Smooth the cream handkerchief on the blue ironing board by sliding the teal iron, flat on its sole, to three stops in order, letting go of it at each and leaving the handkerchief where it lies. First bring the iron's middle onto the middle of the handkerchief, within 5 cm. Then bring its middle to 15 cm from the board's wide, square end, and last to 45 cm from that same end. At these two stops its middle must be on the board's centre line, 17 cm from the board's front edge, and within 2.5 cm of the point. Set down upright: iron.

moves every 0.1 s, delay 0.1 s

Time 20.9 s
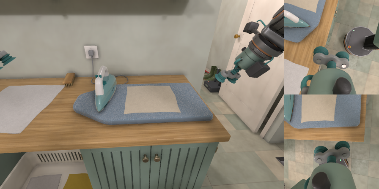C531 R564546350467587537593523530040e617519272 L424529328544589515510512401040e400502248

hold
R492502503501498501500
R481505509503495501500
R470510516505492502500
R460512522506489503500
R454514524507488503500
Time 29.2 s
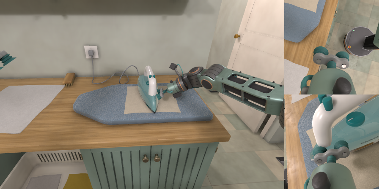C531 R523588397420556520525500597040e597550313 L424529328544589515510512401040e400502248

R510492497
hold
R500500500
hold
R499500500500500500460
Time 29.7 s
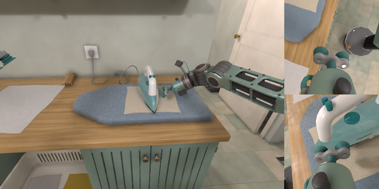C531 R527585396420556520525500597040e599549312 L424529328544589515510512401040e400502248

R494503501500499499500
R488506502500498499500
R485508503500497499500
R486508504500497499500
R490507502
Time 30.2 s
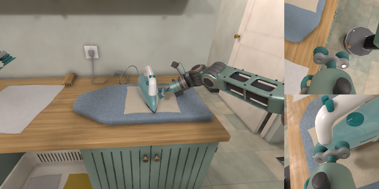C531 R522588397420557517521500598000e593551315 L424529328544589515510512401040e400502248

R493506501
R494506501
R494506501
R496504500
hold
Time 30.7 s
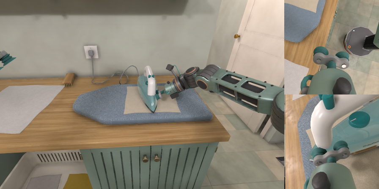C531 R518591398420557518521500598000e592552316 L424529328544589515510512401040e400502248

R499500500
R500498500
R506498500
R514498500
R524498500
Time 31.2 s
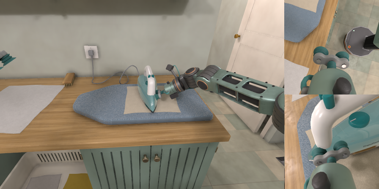C531 R520591398419557518521499598000e594552315 L424529328544589515510512401040e401502248

R532498499499500499500
R535498499
R535498499
R534498499499500499500
R532498499
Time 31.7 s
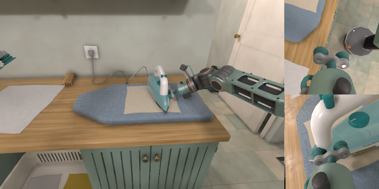C531 R537591398420556519523499597000e603552311 L424529328544589515510512401040e400502248

R528498499
R522498499
R515498499
R510498499
hold
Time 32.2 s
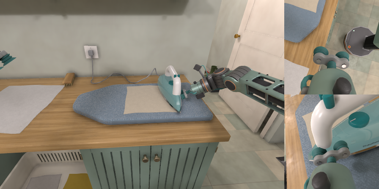C531 R549591398420556520524500597000e607552308 L424529328544589515510512401040e400502247

R501498499499499498530
hold
R500498499499499499500
hold
hold
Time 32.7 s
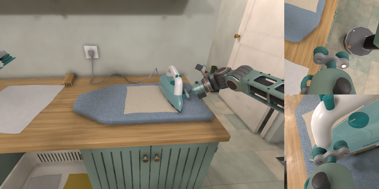C531 R550590398420557520524500597040e607552309 L424529328544589515510512401040e400502248

hold
hold
hold
R500500499
R505497498
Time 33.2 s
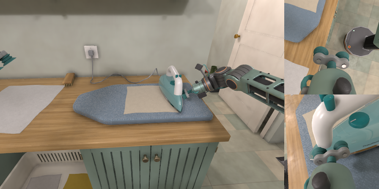C531 R550590398420557519523500597040e606552309 L424529328544589515510512401040e400502248

R511492498
R515489497
R516488496
R510493497
hold
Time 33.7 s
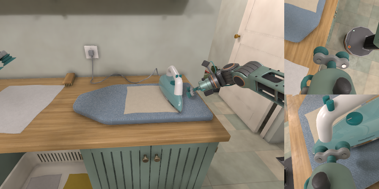C531 R557585396420557519523500597040e609549306 L424529328544589515510512401040e400502248

R500500500
hold
R499500500500500500460
R494503501
R489506503500501500500
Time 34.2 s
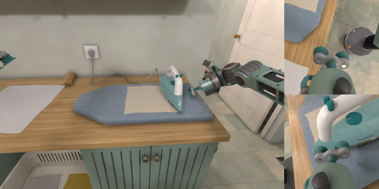C531 R556586396420557519523500597000e609550307 L424529328544589515510512401040e400502248

R486507504
R487507503500501500500
R490507502
R493507502
R494506501
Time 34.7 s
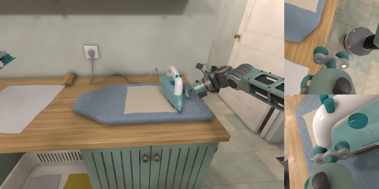C531 R550590398421557520524500597000e606552309 L424529328544589515510512401040e400502248

R494506501
R496504501
hold
hold
R498503500
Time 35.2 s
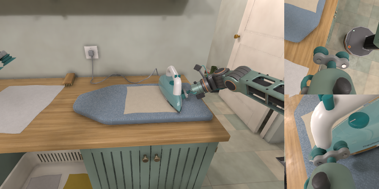C531 R549591398420556522526500597000e607553309 L424529328544589515510512401040e400502248

R491502499
R482502499
R470502498499496499500
R461503496499495499500
R457503495499495498500
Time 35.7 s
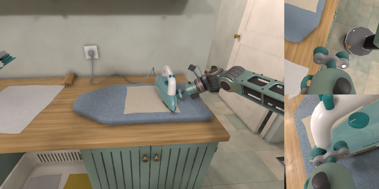C531 R538591398420556522526499597000e603552311 L424529328544589515510512401040e400502248

R457502495499495498500
R456502496499495499500
R457503496499495499500
R457503495
R457503495499496499500
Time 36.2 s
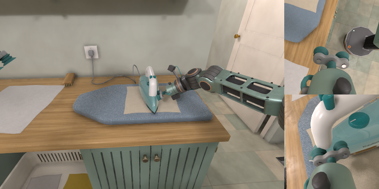C531 R516591396420556519523499597000e593552315 L424529328544589515510512401040e400502248

R456503495
R457503496499496499500
R457503495
R456503495
R456503495
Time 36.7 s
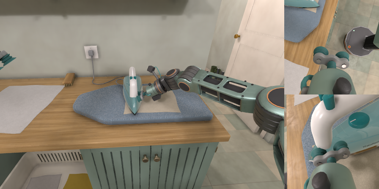C531 R493591394419556518521499598000e579552320 L424529328544589515510512401040e400502248

R458503495
R463503496498496499500
R470503496
R478503497
R485503497
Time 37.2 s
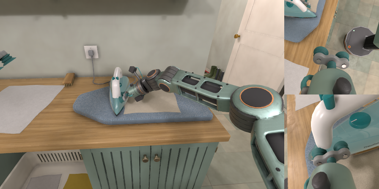C531 R477591393419556517521500598000e567553322 L424529328544589515510512401040e400502248

R492502498
R495502498499496498530
hold
hold
hold
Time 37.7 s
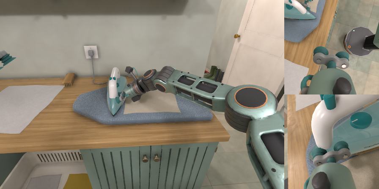C531 R475591393419557515519500598040e565553322 L424529328544589515510512401040e400502248

hold
R499501500500499500500
R499501500
R504497499
R510492498
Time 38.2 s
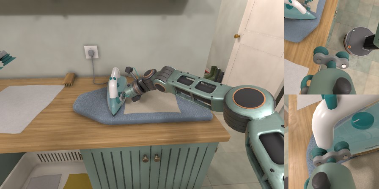C531 R476591392419557515518500598040e566553322 L424529328544589515510512401040e400502248

R519485497
R527478495
R533470494
R535465494
R535461494
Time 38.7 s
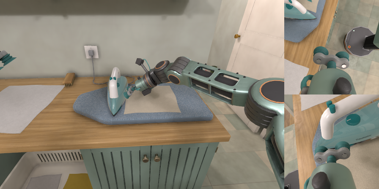C531 R492575389419557515518500598040e578545317 L424529328544589515510512401040e400502248

R532460494
R525464496
R516474497
R507487499
R502496500
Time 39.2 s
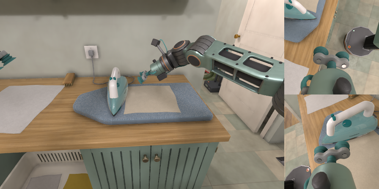C531 R502561388419557515518500598040e584537312 L424529328544589515510512401040e400502248

hold
hold
hold
hold
hold
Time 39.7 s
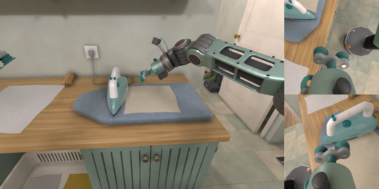C531 R502561387419557514518500598040e584537311 L424529328544589515510512401040e400502248

hold
hold
hold
hold
hold
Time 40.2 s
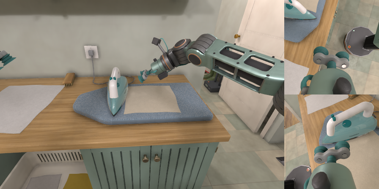C531 R502561387419557514518500598040e584537311 L424529328544589515510512401040e400502248

done
